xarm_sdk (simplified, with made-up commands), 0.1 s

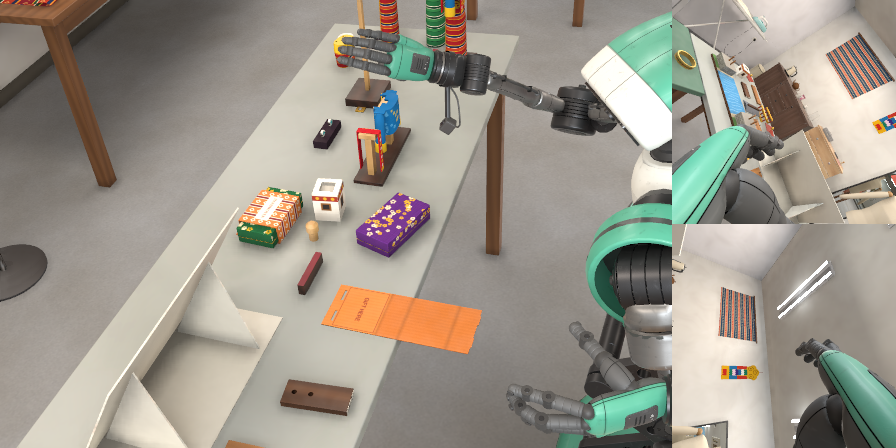R 661 -65 1171, 100 -7 0, 6 82 57, 96, tips 15 -36 107, 21 130 107, 4 130 108, -13 131 105, -31 126 83. L 177 481 1120, 92 -39 7, -40 -90 16, 96, tips 15 12 123, 21 -106 124, 4 -106 125, -13 -107 122, -28 -104 102. Base. Camera 59 1160 1913, 38 -67 -63, -91 -41 -11
right.set_servo_cartesian([661.2, -65.4, 1171.5, 90.2, 55.1, 86.4])
right.set_gripper_position(850)
right.move_thumb(15.0, -35.8, 106.6)
right.move_index(21.1, 129.6, 107.3)
right.move_middle(3.8, 130.3, 108.3)
right.move_ring(-12.7, 130.9, 104.9)
right.move_little(-30.9, 125.5, 82.7)
left.set_servo_cartesian([177.2, 481.0, 1120.2, 66.3, -79.7, 90.1])
left.set_gripper_position(850)
left.move_thumb(15.0, 12.0, 123.1)
left.move_index(21.1, -105.6, 124.2)
left.move_middle(4.0, -106.2, 125.3)
left.move_ring(-12.6, -106.9, 121.5)
left.move_little(-28.1, -104.4, 102.2)
base.move(0.0, 0.0, 0.0)

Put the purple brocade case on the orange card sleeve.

right.set_servo_cartesian([662.0, -53.7, 1129.2, 117.1, 37.3, 108.8])
right.move_thumb(14.9, -36.0, 106.4)
right.move_index(21.0, 129.6, 107.2)
right.move_middle(3.9, 129.6, 108.9)
right.move_ring(-12.6, 131.0, 104.8)
right.move_little(-30.9, 125.7, 82.7)
left.set_servo_cartesian([177.4, 481.0, 1120.5, 66.2, -79.7, 90.2])
base.move(-0.1, 0.0, 0.0)
